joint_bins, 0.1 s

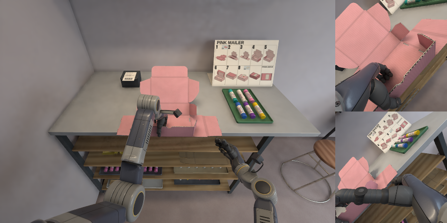R joints 5 -9 16 101 65 -43 24, 500 -201 866, 54 81 -22, 80 -58 -19, 96, tips 111 -14 63, 21 104 125, 4 106 125, -13 107 122, -27 101 104. L joints -25 46 13 68 -8 -84 -2, 603 30 872, -13 3 -99, -96 25 14, 60, tips 15 -6 124, 21 -82 125, 4 -80 125, -12 -76 122, -28 -78 109. Torso joints 559. Base. Head 0 42. Camera 114 -1 1428, 74 0 -67, 0 -100 0

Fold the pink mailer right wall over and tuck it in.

128 124 125 121 150 139 110 255 130 129 124 128 128 128 128 128 128 128 128 128 128 128 128 128 128 128 128 128 128 128 152 128 128 128 128 128 128 128 128 128 128 128 128 128 128 128 128 128 128 128 128 128
